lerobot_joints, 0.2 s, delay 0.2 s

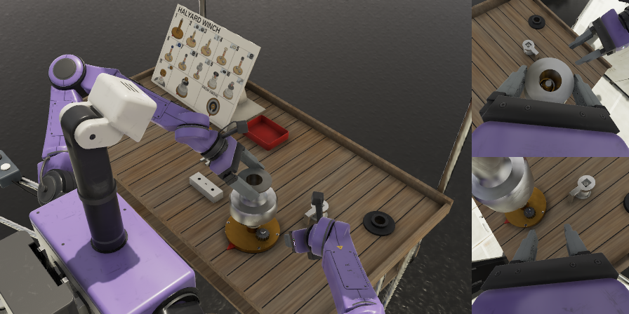R joints 142 61 38 127 109 40 -29, 466 -130 106, 30 59 -75, 89 -45 0, 54. L joints 138 48 62 130 84 43 23, 453 23 192, 46 -57 -68, -78 -63 0, 88. Torso joints 680. Base. Camera -183 -618 1070, 50 56 -66, 75 -66 1
{"right_j1.pos": 142.3, "right_j2.pos": 61.4, "right_j3.pos": 38.4, "right_j4.pos": 126.8, "right_j5.pos": 108.7, "right_j6.pos": 40.3, "right_j7.pos": -29.0, "right_grip.pos": 57, "left_j1.pos": 137.8, "left_j2.pos": 48.3, "left_j3.pos": 61.6, "left_j4.pos": 129.6, "left_j5.pos": 84.5, "left_j6.pos": 42.5, "left_j7.pos": 22.5, "left_grip.pos": 93, "t1.pos": 679.8, "forward.pos": 0.0, "left.pos": 0.0, "turn_left.pos": 0.0}

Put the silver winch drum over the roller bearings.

{"right_j1.pos": 142.4, "right_j2.pos": 61.5, "right_j3.pos": 38.4, "right_j4.pos": 126.9, "right_j5.pos": 108.6, "right_j6.pos": 40.3, "right_j7.pos": -28.9, "right_grip.pos": 57, "left_j1.pos": 136.9, "left_j2.pos": 48.1, "left_j3.pos": 60.5, "left_j4.pos": 130.3, "left_j5.pos": 81.7, "left_j6.pos": 41.0, "left_j7.pos": 25.0, "left_grip.pos": 82, "t1.pos": 680.0, "forward.pos": -0.1, "left.pos": 0.0, "turn_left.pos": 0.0}
